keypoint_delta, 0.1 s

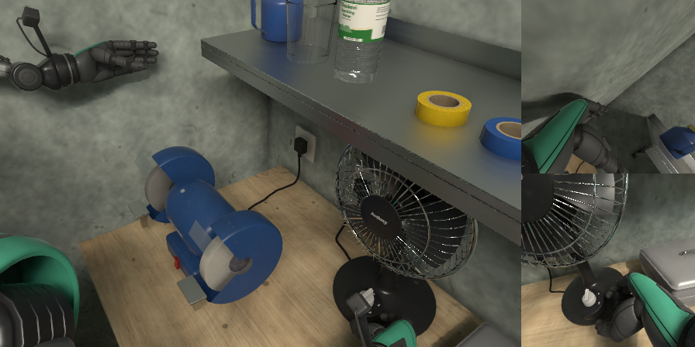R 202 640 439, -17 64 75, 97 0 23, 27, tips 15 17 124, 16 75 125, 6 43 75, -10 40 66, -22 39 60. L -236 271 803, 100 8 2, 2 -1 -100, 96, tips 15 12 123, 21 -106 124, 4 -106 125, -13 -107 122, -28 -104 102. Camera 697, 0 58 82, 100 0 0

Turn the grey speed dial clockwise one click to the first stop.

R509502525500501500501501500t500500500i500500500m500500500r500500500l500499500 L500500500
